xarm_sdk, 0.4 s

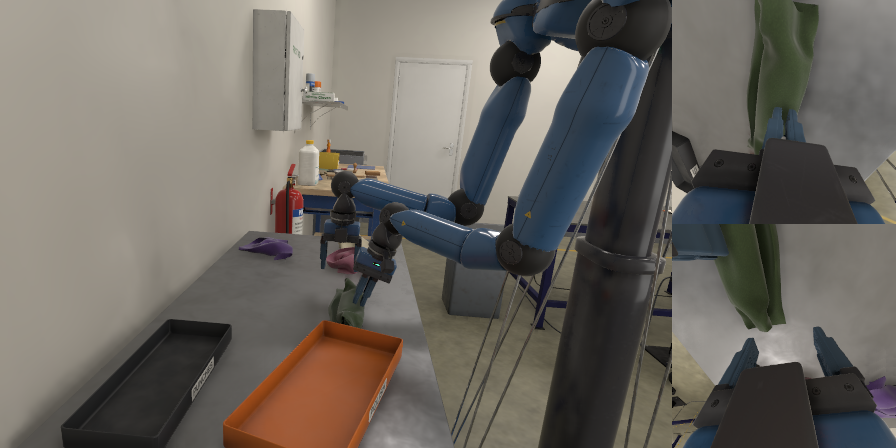R 474 -218 72, 1 1 -100, 100 -2 1, 80. L 415 -90 33, 31 0 -95, -95 3 -31, 8. Base. Camera 442 892 469, 4 -97 -24, -100 -6 5
right.set_servo_cartesian([473.9, -217.9, 72.0, 179.6, -0.3, 88.6])
right.set_gripper_position(723)
left.set_servo_cartesian([414.8, -89.8, 32.8, -161.9, 0.4, -91.6])
left.set_gripper_position(76)
base.move(0.0, 0.0, 0.0)

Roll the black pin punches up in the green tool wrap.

right.set_servo_cartesian([474.0, -217.9, 72.0, 179.5, -0.3, 88.6])
left.set_servo_cartesian([415.6, -89.6, 30.5, -161.9, 0.4, -91.6])
left.set_gripper_position(83)
base.move(-0.1, 0.2, 0.0)
